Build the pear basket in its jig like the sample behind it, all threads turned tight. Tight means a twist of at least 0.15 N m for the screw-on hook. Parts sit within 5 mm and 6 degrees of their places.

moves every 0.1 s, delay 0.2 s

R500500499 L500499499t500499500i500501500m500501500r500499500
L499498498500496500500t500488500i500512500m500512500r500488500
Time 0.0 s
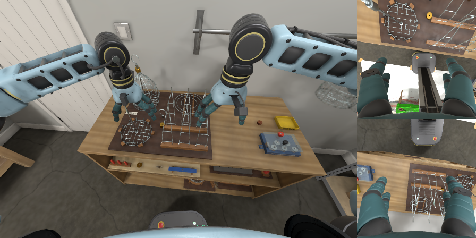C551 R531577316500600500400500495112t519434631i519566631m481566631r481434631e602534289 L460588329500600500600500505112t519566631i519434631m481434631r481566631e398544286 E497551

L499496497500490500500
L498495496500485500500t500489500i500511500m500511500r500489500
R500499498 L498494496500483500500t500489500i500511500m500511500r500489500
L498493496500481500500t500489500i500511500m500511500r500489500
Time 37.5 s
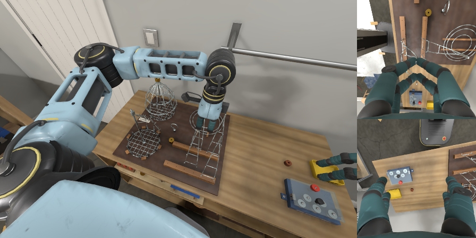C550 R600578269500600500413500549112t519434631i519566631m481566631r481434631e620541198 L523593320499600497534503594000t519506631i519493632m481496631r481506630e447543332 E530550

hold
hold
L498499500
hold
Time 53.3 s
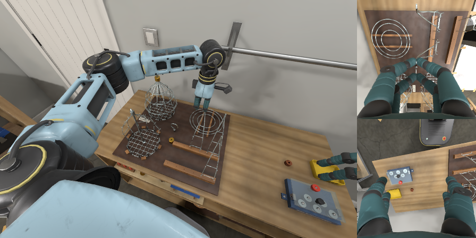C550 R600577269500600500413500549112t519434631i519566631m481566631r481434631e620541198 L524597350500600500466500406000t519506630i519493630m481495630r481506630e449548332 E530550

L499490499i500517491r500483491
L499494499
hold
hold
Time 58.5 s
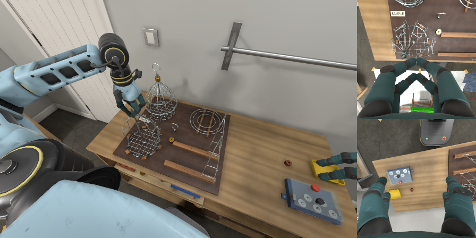C550 R600577269500600500413500549112t519434631i519566631m481566631r481434631e621541198 L456590336497600501594503466000t519506630i519493630m481495630r481506630e392549300 E530550

L499503499
L499505499
L499507499
L500507499
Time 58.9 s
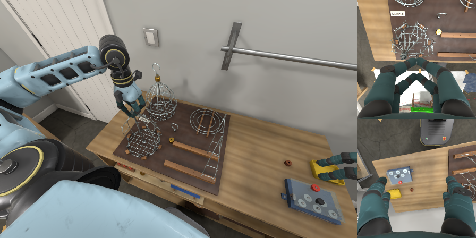C550 R600577269500600500413500549112t519434631i519566631m481566631r481434631e621541198 L456591336497600502594504466000t519506630i519493630m481495630r481506630e392549300 E530550

L500506499
L500505499
L500504499
hold
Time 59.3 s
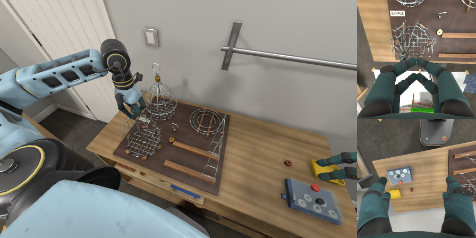C550 R600577269500600500413500549112t519434631i519566631m481566631r481434631e621541198 L456594336497600502594504466000t519506630i519493630m481495630r481506630e392549299 E530550

hold
hold
L499495499
L499491499
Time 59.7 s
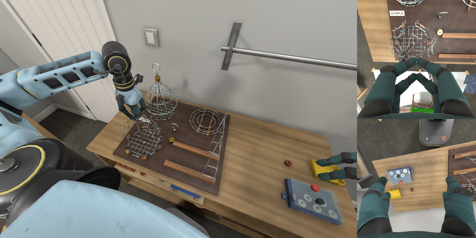C550 R600577269500600500413500549112t519434631i519566631m481566631r481434631e621541198 L456594337497600502594504466000t519506630i519493630m481495630r481506630e392549299 E530550

L499488499
L500488499
hold
L500495499
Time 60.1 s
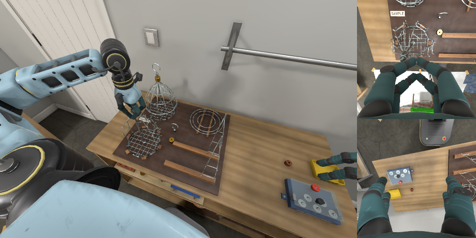C550 R600577269500600500413500549112t519434631i519566631m481566631r481434631e621541198 L456592337497600502594504466000t519506630i519493630m481495630r481506630e392549299 E530550

L499498499499501500500
L499498499499501499500
hold
L500499499499500499500
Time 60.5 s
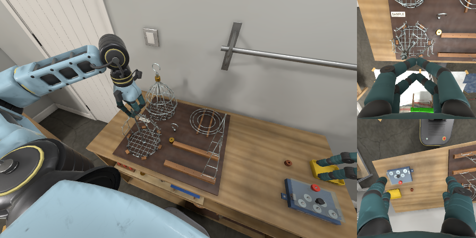C550 R600577270500600500413500549112t519434631i519566631m481566631r481434631e621541198 L456590337497600501594504465000t519506630i519493630m481495630r481506630e392549300 E530550

L499499499499500499500
hold
hold
hold
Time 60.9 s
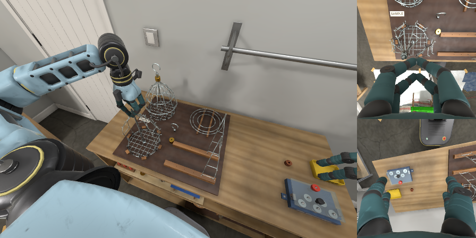C550 R600577269500600500413500549112t519434631i519566631m481566631r481434631e621541198 L456590337498600500594502465000t519506630i519493630m481495630r481506630e392549299 E530550

L500500499
hold
L500500499500500499500
L500500499
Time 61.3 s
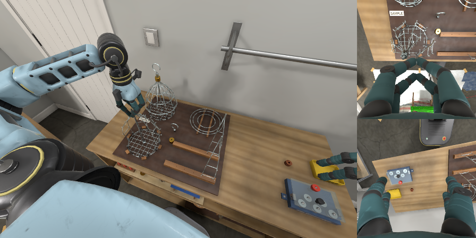C550 R600577269500600500413500549112t519434631i519566631m481566631r481434631e621541198 L456590337498600500594502465000t519506630i519493630m481495630r481506630e392549299 E530550

L500501499
hold
hold
L500501499
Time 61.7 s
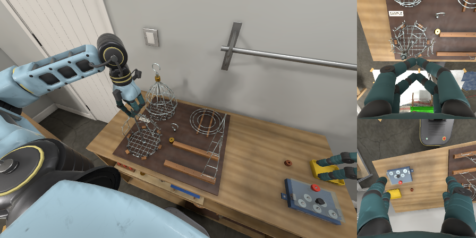C550 R600577269500600500413500549112t519434631i519566631m481566631r481434631e621541198 L456590337499600500594501465000t519506630i519493630m481495630r481506630e392549299 E530550

L500503499
L500505499
L499506498
L499507498
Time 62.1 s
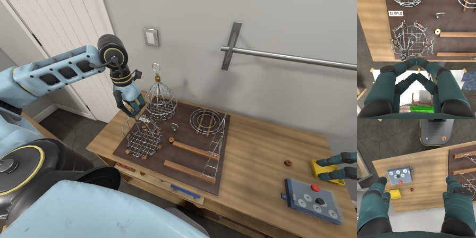C550 R600577269500600500413500549112t519434631i519566631m481566631r481434631e621541198 L456591337499600500594501465000t519506630i519493630m481495630r481506630e391549299 E530550

L499507499
L500506499
hold
hold
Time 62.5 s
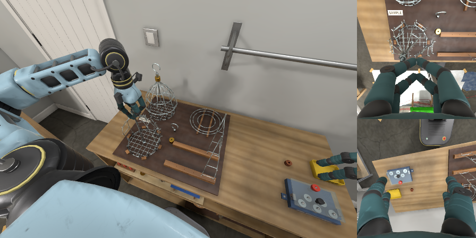C550 R600577270500600500413500549112t519434631i519566631m481566631r481434631e621541198 L456594337499600500594501465000t519506630i519493630m481495630r481506630e391549299 E530550

L500500499
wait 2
Lt500494498i500509496m500509496r500491496
Lt500501500i500501500m500501500r500501500
Lt500502500i500498500m500498500r500502500
Lt500504500i500496500m500496500r500504500
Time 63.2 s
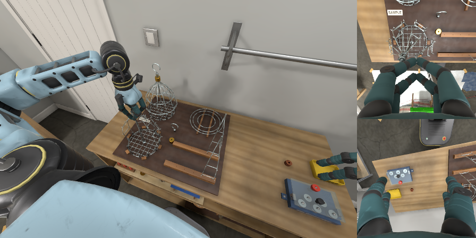C550 R600577269500600500413500549112t519434631i519566631m481566631r481434631e621541198 L456595337499600500594501465000t519508631i519492630m481494631r481507631e391549299 E530550

Lt500506500i500493500m500492500r500506500
Lt500507500i500492500r500506500
Lt500504500m500494500
Lt500502500i500497500r500503500
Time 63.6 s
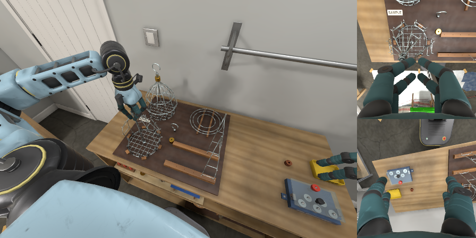C550 R600577270500600500413500549112t519434631i519566631m481566631r481434631e621541198 L456595337499600500594501465012t519514631i519486630m481487631r481513631e391549299 E530550

Li500499501
L500500499i500499501
L501500498
L502500498
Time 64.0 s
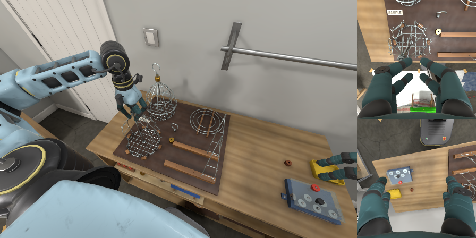C550 R600578270500600500413500549112t519434631i519566631m481566631r481434631e621541198 L456594337499600500594501465014t519515631i519484631m481485631r481515631e391549299 E530550

L502497498
L501493498
L500486499i500501500
L500478499500499499500
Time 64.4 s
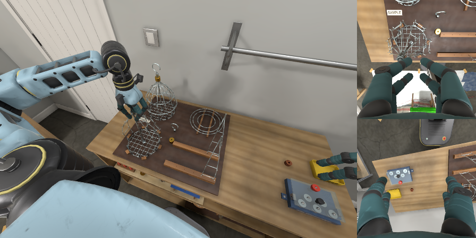C550 R600577270500600500413500549112t519434631i519566631m481566631r481434631e621541198 L457593336499600500594501465015t519515631i519484631m481485631r481515631e392549299 E530550

L510474496500494500500
L527474491500485500500
L547481486500476501500
L562489482500468500500e542490546
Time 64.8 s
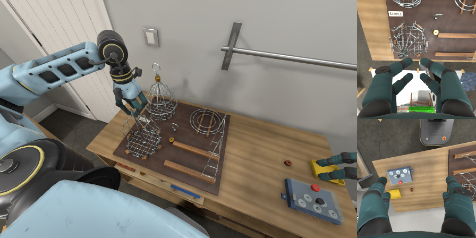C550 R600577270500600500413500549112t519434631i519566631m481566631r481434631e621541198 L460586336499600500596501471014t519515631i519485631m481485631r481515631e394549303 E530550

L572497480500463500500e551488549
L575501478500460500500e560486547
L576504477500459500500e566487543
L576505477500459500500
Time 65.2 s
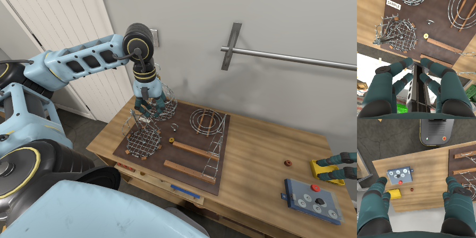C550 R600578269500600500413500549112t519434631i519566631m481566631r481434631e621541198 L485584329498600500599502516014t519515631i519485631m481485631r481515631e409545318 E530550

L576507477500459499500
L576508478500459499500
L576510478499460499500
L575510478499460499500e575494507
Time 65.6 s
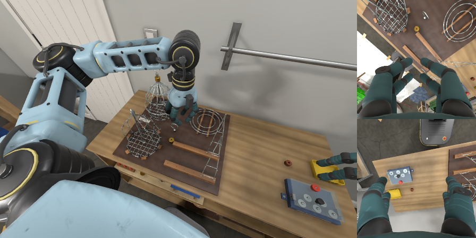C550 R600578269500600500413500549112t519434631i519566631m481566631r481434631e620541198 L511586322498600499580503560014t519515631i519485631m481485631r481515631e434542330 E530550

L571510479500462499500
L562509481500466499500
L550508485501472499500
L537506489500479499500
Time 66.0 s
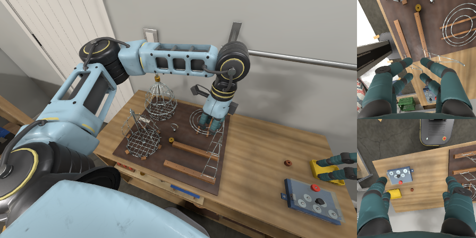C550 R600578269500600500413500549112t519434631i519566631m481566631r481434631e620541198 L534589315498600497548504587014t519515631i519485631m481485631r481515631e458540331 E530550

L524504494500487498500
R498499500 L511502497500493498500
L503501499
hold
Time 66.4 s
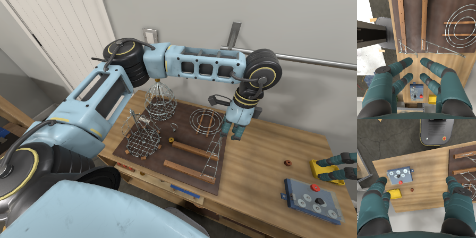C550 R600578269500600500413500549112t519434631i519566631m481566631r481434631e620541198 L543591313499600497534503594014t519515631i519485631m481485631r481515631e468540329 E530550

hold
hold
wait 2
L498500501
L497500501
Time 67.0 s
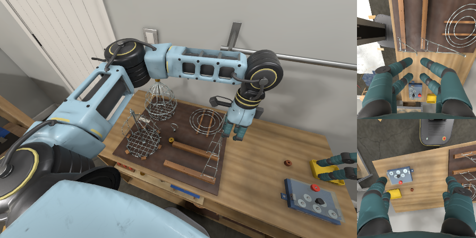C550 R600578269500600500413500549112t519434631i519566631m481566631r481434631e620541198 L543591313500600497534503594014t519515631i519485631m481485631r481515631e468540329 E530550

hold
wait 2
L498503499
L498508499500500501500
L498516499
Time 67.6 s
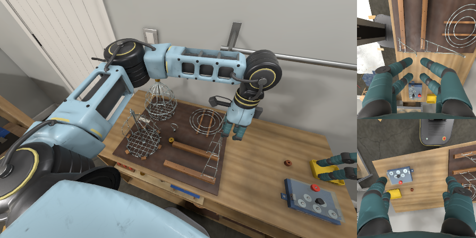C550 R600578269500600500413500549112t519434631i519566631m481566631r481434631e620541198 L542591313500600497534503594014t519515631i519485631m481485631r481515631e467540330 E530550

L498521499
L499521498
L499517498
hold
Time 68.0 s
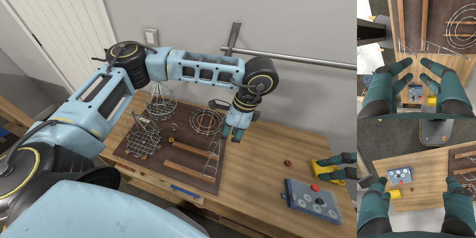C550 R600578269500600500413500549112t519434631i519566631m481566631r481434631e620541198 L542596313498600497534503594014t519515631i519485631m481485631r481515631e468543330 E530550

L498504499
hold
Lt500495500i500505500m500504500r500496500
hold
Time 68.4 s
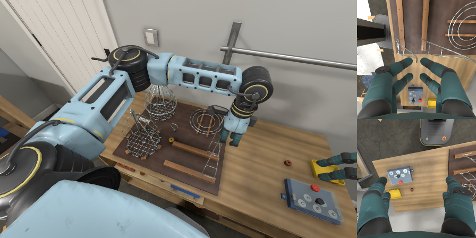C550 R600578269500600500413500549112t519434631i519566631m481566631r481434631e620541198 L542600313499600497534503594014t519515631i519485631m481485631r481515631e468544330 E530550

Lt500495500i500505500m500504500
Lt500495500i500505500m500505500r500496500
Lt500495500i500505500r500496500
Lt500495500i500505500m500505500r500496500
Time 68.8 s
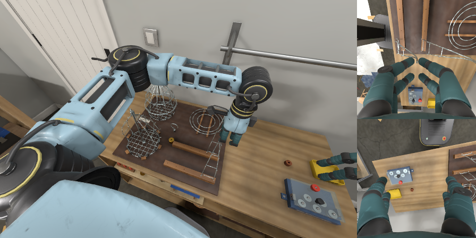C550 R600578269500600500413500549112t519434631i519566631m481566631r481434631e620541198 L542600313499600497534503594004t519510631i519489631m481489631r481511631e468544330 E530550

Lt500500499i500501500m500505500r500496500
L498496500t500501499r500496500
L498493500t500495498i500507497m500504498r500496498
L499488500t500490496i500514493m500511494r500489494
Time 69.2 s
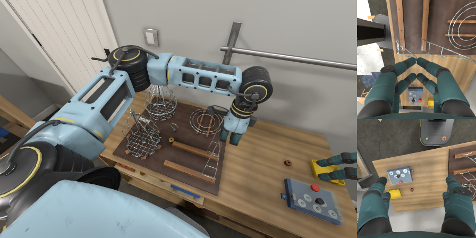C550 R600578269500600500413500549112t519434631i519566631m481566631r481434631e620541198 L542600313499600497534503594001t519508631i519491632m481494631r481508631e468544330 E530550

L499485499t500486494i500520490m500517490r500483490
L499483499t500487494i500521489m500517490
L498484499r500484491
L498489499
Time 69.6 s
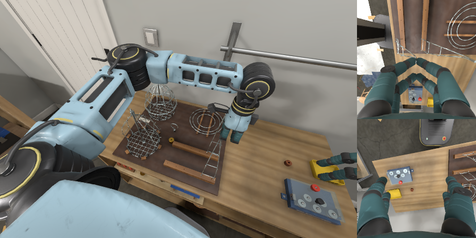C550 R600578269500600500413500549112t519434631i519566631m481566631r481434631e620541198 L542596313499600497534503594000t519506630i519493631m481495630r481506630e468542330 E530550

L498494500
hold
hold
hold
